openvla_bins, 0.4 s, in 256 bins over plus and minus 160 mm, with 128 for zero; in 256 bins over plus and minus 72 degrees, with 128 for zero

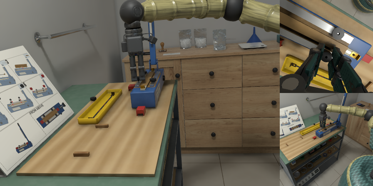R -7 -67 1111, 10 96 28, 2 28 -96, 21. Base. Camera 353, -10 -96 -28

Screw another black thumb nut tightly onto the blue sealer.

128 135 130 132 164 138 25 128 128 128
